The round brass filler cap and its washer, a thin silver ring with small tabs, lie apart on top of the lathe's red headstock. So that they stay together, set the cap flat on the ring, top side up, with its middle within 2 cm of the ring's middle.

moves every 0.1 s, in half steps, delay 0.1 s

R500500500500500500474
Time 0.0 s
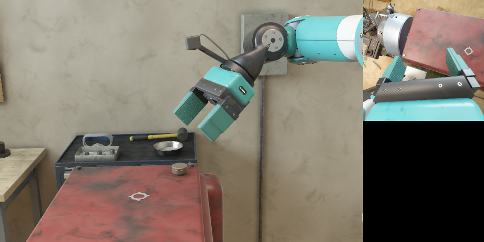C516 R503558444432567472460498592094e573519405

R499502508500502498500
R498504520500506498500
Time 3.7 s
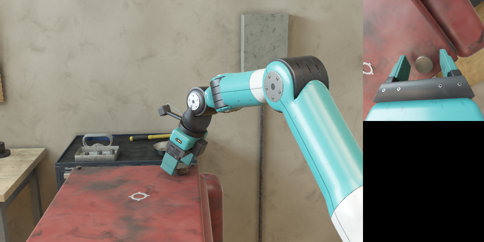C516 R494608528463590524554500584068e549542452

R500500498500500500460
R500500498500500500460
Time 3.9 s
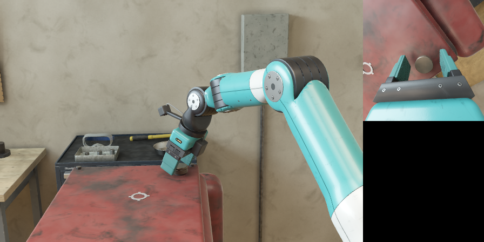C516 R494608528463590524554500584068e549542452

R500498500500500500460
R500498500500500500460
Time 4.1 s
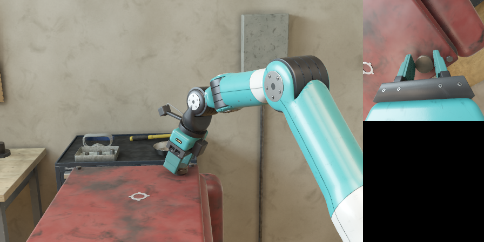C516 R494608528463590524554500584039e549542451

R500500500500500500490
R500500500500500500490
R500494500500500500490
R502482500
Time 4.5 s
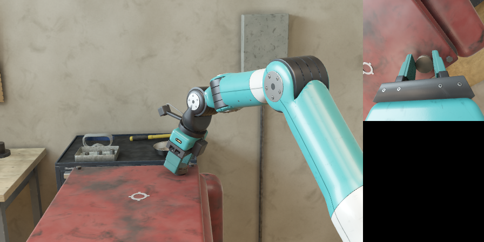C516 R494608528463590524554500584039e549542451

R500466496
R497448494
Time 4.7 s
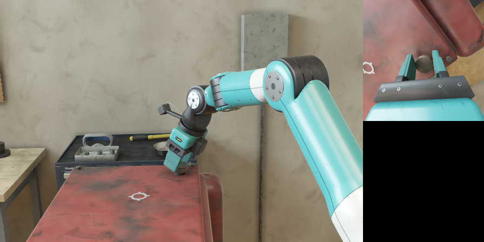C516 R494607528463590524554500584039e550542451

R486442475500496500500
R471452443498494500500
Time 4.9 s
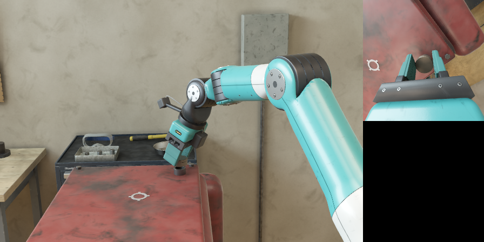C516 R493599527463590524554500584039e550539449

R458466418498492500500
R451482407500490500500
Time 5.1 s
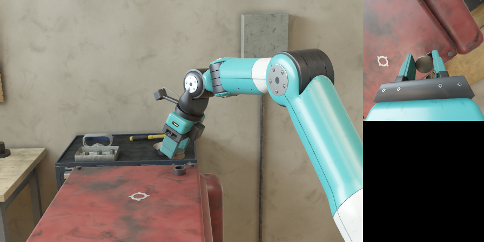C516 R491596522462590523552500585039e550538446

R452496409500488500500
R454504411500490500500
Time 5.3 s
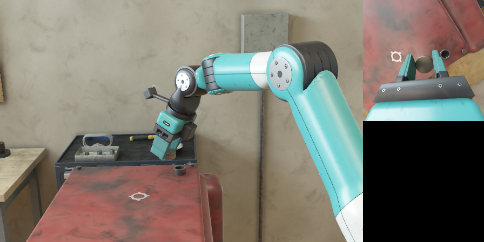C516 R485594512461590521549500587039e549534440

R463510426500492500500
R468516439500494500500
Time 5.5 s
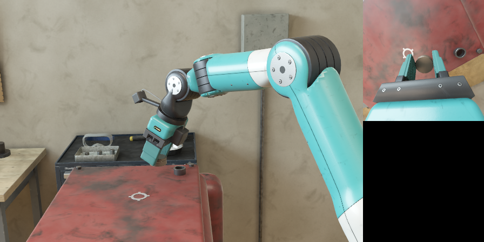C516 R479594500460590520545500589039e548530432

R478516458498496500500
R487514473
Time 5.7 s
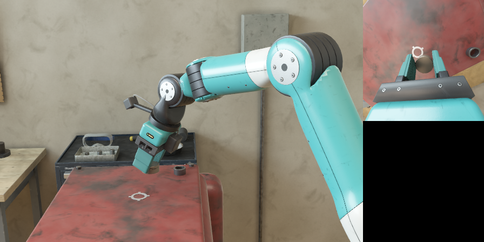C516 R477596496460590519544500590039e547530431

R493508487500498500500
hold
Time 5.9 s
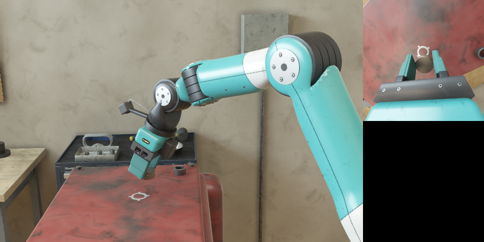C516 R475597492460590518543501590039e547530430

R500500498
hold
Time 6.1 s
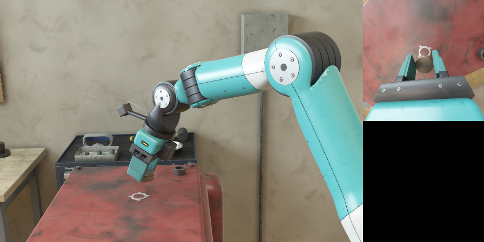C516 R475598492460590518542500591039e547530430

hold
R496506502
R489514505
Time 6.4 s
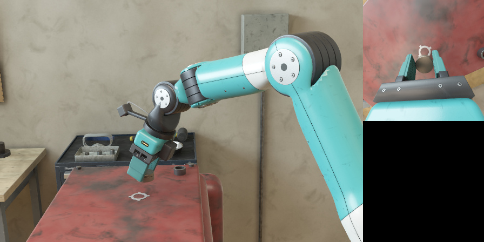C516 R475598492460590518542500591039e546530430

R485522507
R485528507502500500500
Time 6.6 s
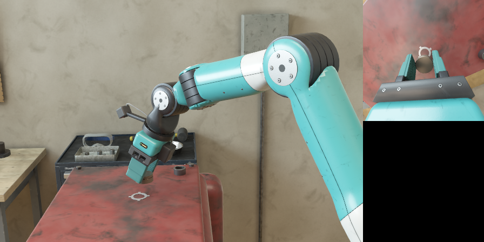C516 R473600492460590518542500591039e545531431

R487532505
R492530503
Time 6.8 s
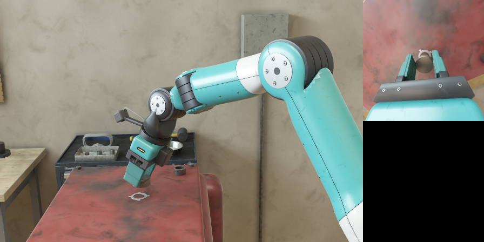C516 R472602493460590519542500591039e544532432

R494524501
R496516502
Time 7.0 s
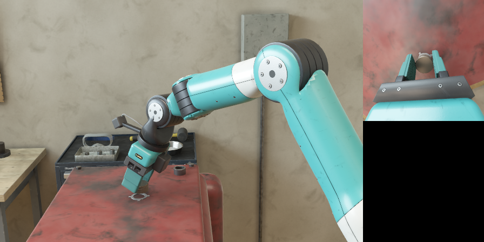C516 R471607494460590519542500591039e542533433

R500510500
R502508500
